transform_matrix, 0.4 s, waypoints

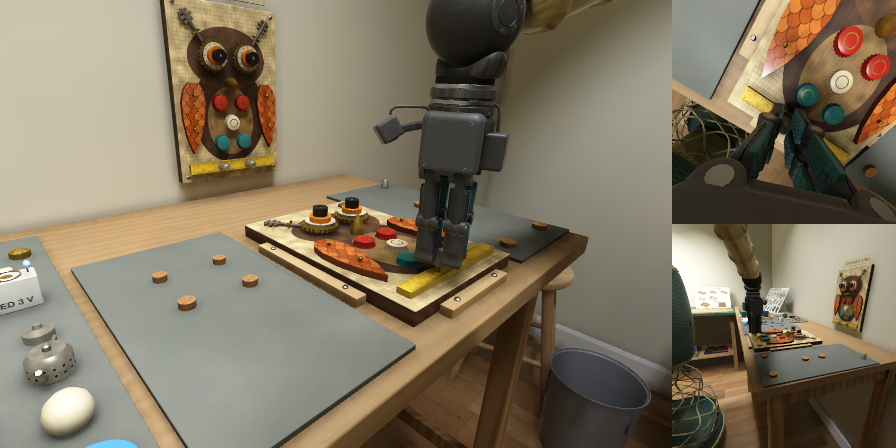R 503 -162 840, 0 0 -100, 34 -94 0, 13. Camera 288 202 1008, 69 -64 -34, -67 -74 3
matrix: 0.939 0.343 0.005 0.503 0.343 -0.939 -0.003 -0.162 0.003 0.005 -1.000 0.840; gripper: 0.013

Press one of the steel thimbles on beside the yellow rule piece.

matrix: 0.943 0.333 0.001 0.503 0.333 -0.943 -0.004 -0.161 0.000 0.004 -1.000 0.825; gripper: 0.000
